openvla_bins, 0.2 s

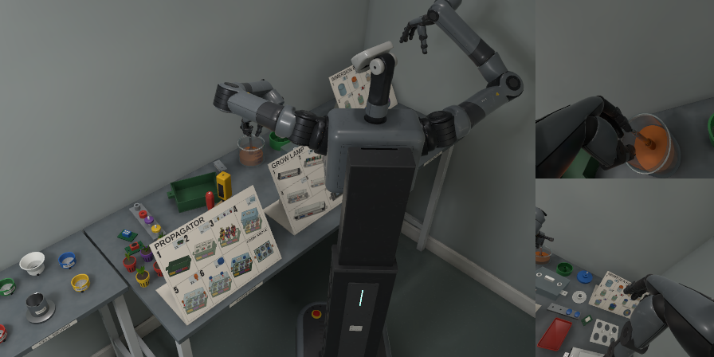R 562 -513 1856, 1 77 64, -46 -56 68, 96, tips 17 -13 122, 29 106 123, 6 107 125, -18 107 121. L -65 -202 2133, 1 77 64, 92 25 -30, 21, tips 16 -28 123, 25 -66 125, 6 -66 125, -13 -40 67. Base. Camera 1366, -1 -77 -64

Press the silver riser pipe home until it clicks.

128 128 128 128 128 128 255 128 128 128 128 128 128 128 128 128 128 128 128 128 131 130 128 128 128 55 128 128 128 128 128 128 128 128 128 128 128 128 128 128 128
